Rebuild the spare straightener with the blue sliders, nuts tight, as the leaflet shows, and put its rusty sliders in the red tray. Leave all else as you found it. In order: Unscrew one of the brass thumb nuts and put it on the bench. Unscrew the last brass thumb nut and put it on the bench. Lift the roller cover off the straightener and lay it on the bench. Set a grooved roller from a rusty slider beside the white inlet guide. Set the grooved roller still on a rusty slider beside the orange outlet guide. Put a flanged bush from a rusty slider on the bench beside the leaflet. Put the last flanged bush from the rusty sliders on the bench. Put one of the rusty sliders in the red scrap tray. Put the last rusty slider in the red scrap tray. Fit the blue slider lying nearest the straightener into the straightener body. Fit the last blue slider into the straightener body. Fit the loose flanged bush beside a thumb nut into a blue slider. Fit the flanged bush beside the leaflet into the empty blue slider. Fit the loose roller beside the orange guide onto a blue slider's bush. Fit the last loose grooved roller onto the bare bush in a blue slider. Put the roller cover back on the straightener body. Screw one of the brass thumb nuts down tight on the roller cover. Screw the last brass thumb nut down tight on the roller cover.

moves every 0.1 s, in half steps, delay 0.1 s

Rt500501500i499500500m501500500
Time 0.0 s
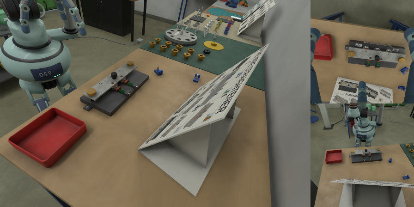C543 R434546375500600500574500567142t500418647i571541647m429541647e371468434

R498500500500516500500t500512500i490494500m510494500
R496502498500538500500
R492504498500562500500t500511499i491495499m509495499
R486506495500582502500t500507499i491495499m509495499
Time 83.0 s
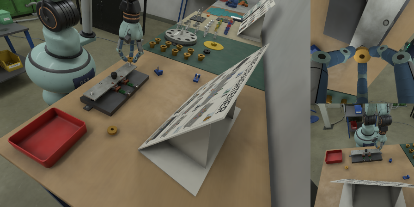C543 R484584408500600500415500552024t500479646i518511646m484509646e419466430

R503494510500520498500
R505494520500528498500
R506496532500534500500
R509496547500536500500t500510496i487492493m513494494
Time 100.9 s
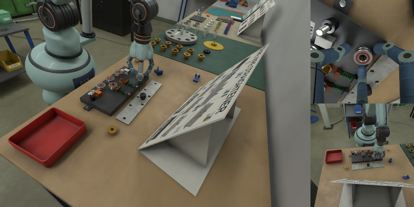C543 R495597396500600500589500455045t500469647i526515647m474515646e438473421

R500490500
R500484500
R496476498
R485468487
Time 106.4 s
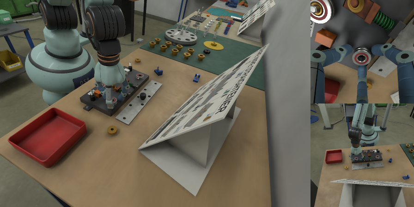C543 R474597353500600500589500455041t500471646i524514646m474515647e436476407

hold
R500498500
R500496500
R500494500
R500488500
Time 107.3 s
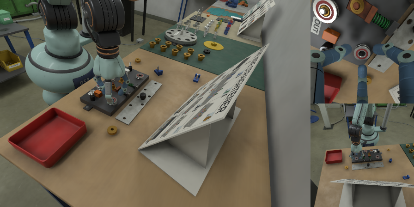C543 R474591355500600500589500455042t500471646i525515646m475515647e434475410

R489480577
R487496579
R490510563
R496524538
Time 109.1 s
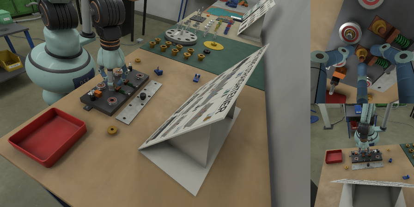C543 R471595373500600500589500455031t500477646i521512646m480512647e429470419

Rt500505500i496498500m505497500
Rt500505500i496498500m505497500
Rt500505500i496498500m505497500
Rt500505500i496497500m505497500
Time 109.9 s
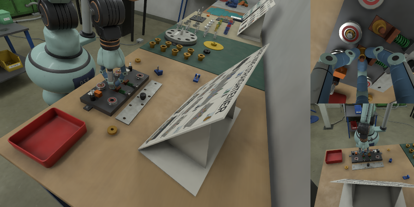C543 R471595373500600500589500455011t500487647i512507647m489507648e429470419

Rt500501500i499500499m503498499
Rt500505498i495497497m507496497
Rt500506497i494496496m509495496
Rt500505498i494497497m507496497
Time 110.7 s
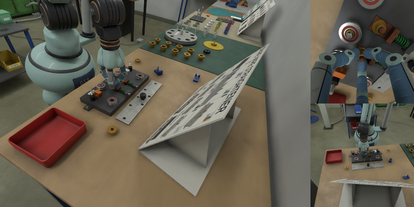C543 R471595373500600500589500455009t500487646i510505646m489506647e429470419

hold
R500490500
R500480500
R498468500
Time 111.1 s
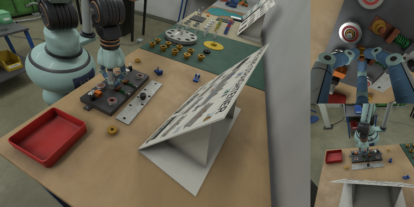C543 R471594373500600500589500455009t500487646i510506646m489506647e429470419

R502458498
R514460493
R531468482
R554480467
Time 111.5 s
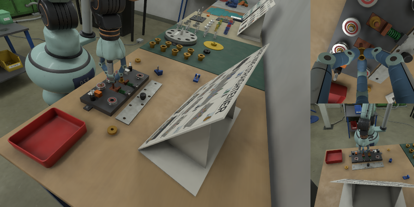C543 R472586372501600500589499455009t500487646i510506646m489506647e426469423

R575490457
R585496451
R587500449
R587502449i494498497m507496496
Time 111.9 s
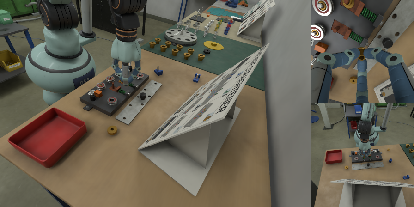C543 R487583364500600500589500455009t500487646i510506646m489506647e434473415

R583508449t500504499i494497497m508496496
R575526455i493497496m508496495
R560546466
R535556478i493498497
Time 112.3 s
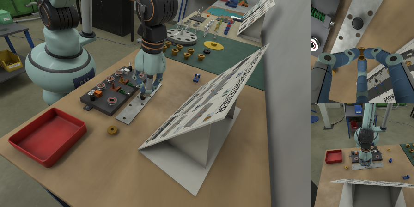C543 R505586353500600501589501455008t500487646i510505646m490506647e447483404

R517558489i494498497
R504544496
R500528500i495499498m507496497
R498518502t501503498m506497497
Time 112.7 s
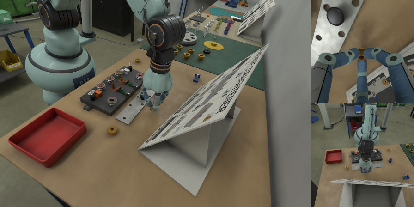C543 R511597350500600500589500455008t500487647i510505646m490506646e454490399

R500514502
hold
hold
hold
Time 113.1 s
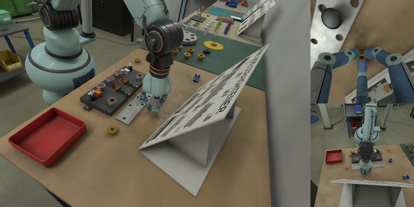C543 R511600350500600500589500455009t500487646i510505646m490506646e455491399

hold
Rt500502500i497499499m505497498
Rt500501500i499500500m502499500
Rt500499500i501501500m499501500
Rt500497500i503502500m497502500
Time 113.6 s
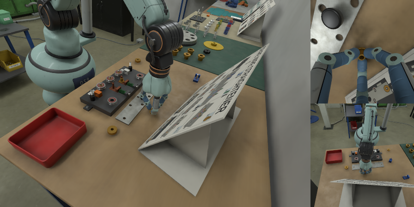C543 R511600350500600500589500455009t500486647i511506647m489506647e455491399

Rt500495499i504503499m496503499
Rt500493500i507504500m493504500
Rt500496500m495503500
hold
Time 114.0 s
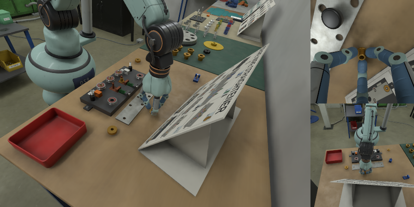C543 R511600350500600500589500455019t500481646i514508646m485509646e455491399

hold
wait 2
R500498500
R500496500
R500484500
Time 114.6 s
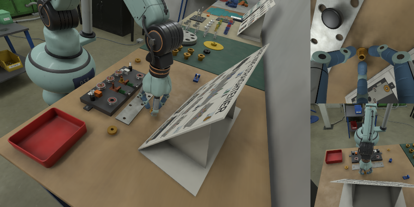C543 R511600350500600500589500455026t500479646i518510647m482511647e455491399

R498470500
R494458506
R485452515
R466458536
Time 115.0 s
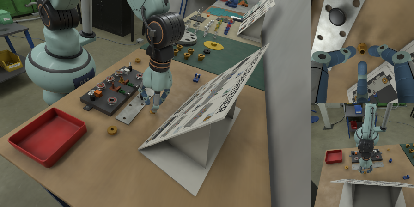C543 R510594351501600500589499455026t500479646i518510647m482511647e452488401

R448468557
R438482568
R433494572
R431498572
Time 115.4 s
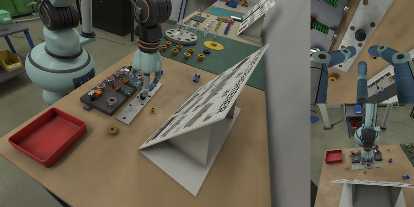C543 R500587362501600500589499455026t500479646i518510647m482511647e443478410

R431498572
R433498572
R438502566
R453510549
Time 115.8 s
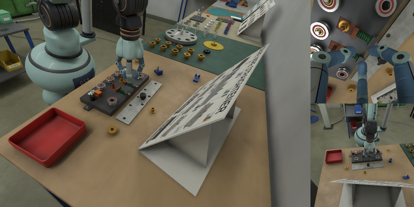C543 R485587378501600500589499455026t500479646i518510647m482511647e430470421

R468520534
R485530517
R496534506
R500528500
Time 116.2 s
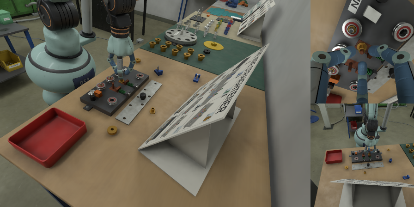C543 R477591386501600500589499455026t500479646i518510647m482511647e426468425

R500518500
R500508500
hold
hold
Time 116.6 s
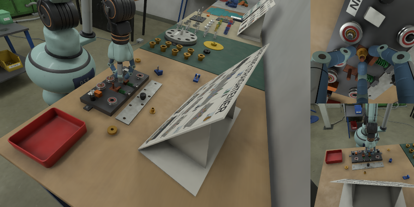C543 R477595386500600500589500455026t500479646i518510647m482511647e429470423

R500500498500500502500
R502500498
hold
hold
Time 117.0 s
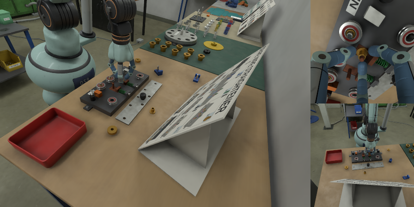C543 R477595386499600500589501455026t500479646i518510647m482511647e429470422

R500500500
hold
Rt500505500i495498500m504497500
hold
Rt500505500i495498500m504497500
Rt500505500i495497500m505497500
Rt500505500i495497500m505497500
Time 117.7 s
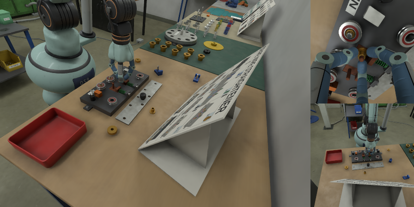C543 R477595386500600500589500455017t500484646i514509647m485508647e429470422

Rt500505500i495497500m505497500
Rt500499500i495497500
Rt500503499i496498498m504498498
Rt500506497i493496495m508496495
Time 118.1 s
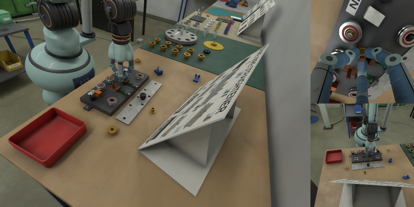C543 R477595386500600500589500455010t500486647i511506648m489506648e429470422

Rt500507497m508496495
hold
hold
R500492500
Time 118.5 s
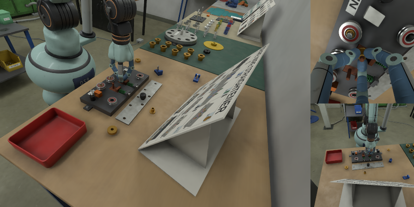C543 R477595386500600500589500455008t500488647i510506646m489506647e429470422

R500480500
R500466500
R500456502
R505456512
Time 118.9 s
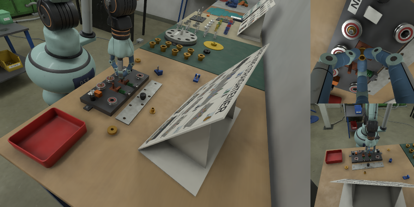C543 R477590386500600500589500455008t500488647i510506646m489506647e426469424

R514462527
R527474548500500500500
R536486568
R541494581
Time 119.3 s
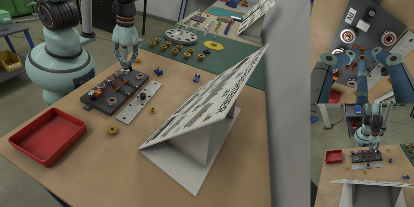C543 R482582394500600499589500455008t500488647i510506646m489506647e421467428

R543498585
R543506583
R541514581m506495496
R534534566
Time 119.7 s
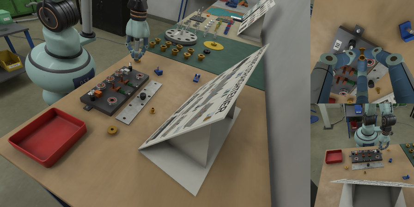C543 R491583412499600499589500455008t500488647i510506646m489506647e423467429

R527554550
R516562527
R507558512
R502542504500500498500
